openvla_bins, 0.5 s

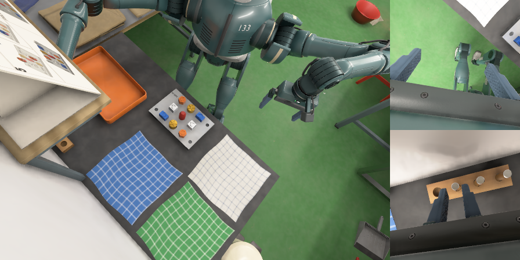R -498 -8 703, -49 62 62, -70 -70 15, 24. L 284 -65 684, -16 35 92, -93 -36 -2, 110. Base. Camera 800, 16 -35 -92

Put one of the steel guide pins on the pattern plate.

124 133 134 128 128 128 56 128 128 128 128 128 128 255 128 128 128
